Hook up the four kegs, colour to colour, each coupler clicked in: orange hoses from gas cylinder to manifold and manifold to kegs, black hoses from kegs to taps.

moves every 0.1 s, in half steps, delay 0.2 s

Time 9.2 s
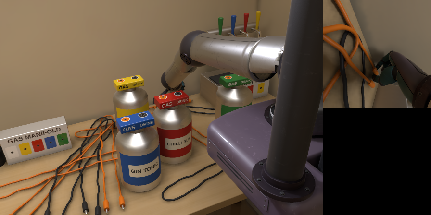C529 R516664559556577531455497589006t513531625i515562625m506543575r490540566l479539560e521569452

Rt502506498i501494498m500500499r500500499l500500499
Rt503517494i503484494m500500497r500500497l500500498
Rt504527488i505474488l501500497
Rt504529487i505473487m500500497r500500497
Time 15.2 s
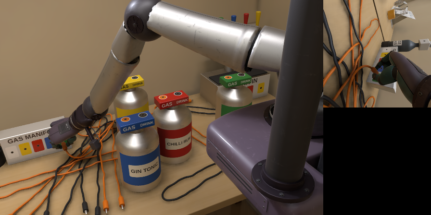C529 R408653463478581554407500462003t514534624i516560625m506545562r490543556l478542551e490538420

hold
hold
hold
Rt504516495i502486495
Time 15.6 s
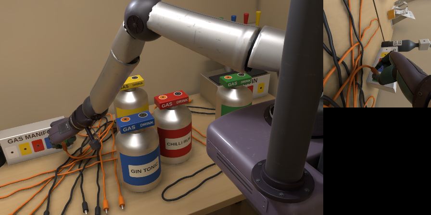C529 R408653463478581554407500462003t514534624i516559625m506545562r490543556l478542551e490538420

Rt504514496i502487496
hold
hold
hold
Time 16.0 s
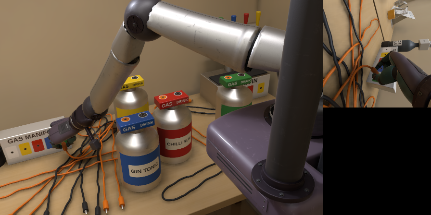C529 R408653463478581554407500462003t514534624i516560625m506545562r490543556l478542551e490538420

hold
hold
hold
hold
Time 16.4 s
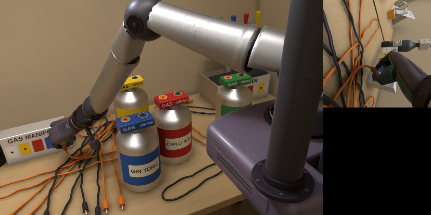C529 R408653463478581554407500462003t515534625i516560625m506545562r490543556l478542551e490538420

hold
Rt502514495
hold
hold
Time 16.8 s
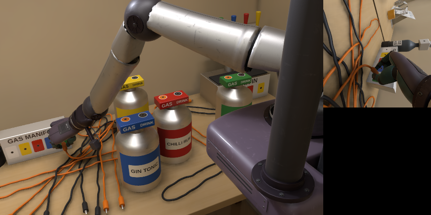C529 R408653463478581554407500462003t515534625i516560625m506545562r490543556l478542551e490538420

hold
hold
hold
hold
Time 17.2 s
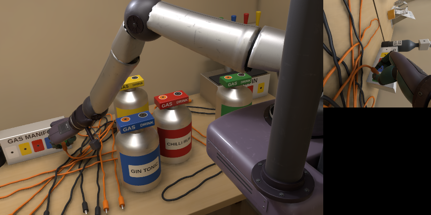C529 R408653463478581554407500462003t514534624i516560625m506545562r490543556l478542551e490538420

hold
hold
hold
hold
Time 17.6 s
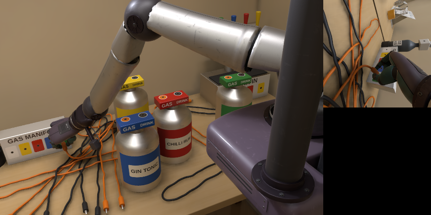C529 R408653463478581554407500462003t514534624i516560626m506545562r490543556l478542551e490538420

hold
hold
hold
hold
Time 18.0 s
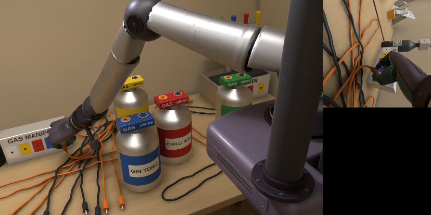C529 R408653463478581554407500462003t514534624i516560626m506545562r490543556l478542551e490538420

hold
hold
hold
hold
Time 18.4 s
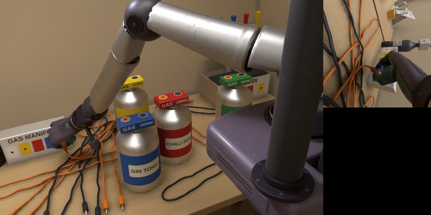C529 R408653463478581554407500462003t514534624i516560626m506545562r490543556l478542551e490538420

hold
hold
hold
hold
hold
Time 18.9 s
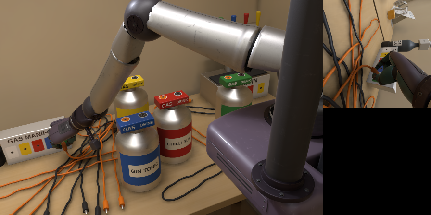C529 R408653463478581554407500462003t514534624i516560626m506545562r490543556l478542551e490538420

hold
hold
Ri502486495
hold
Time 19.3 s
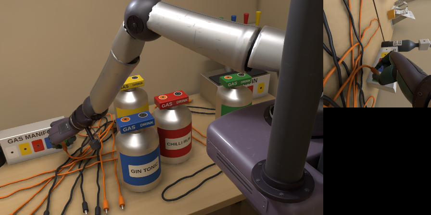C529 R408653463478581554407500462003t514535624i516560626m506545562r490543556l478542551e490538420

hold
hold
hold
hold
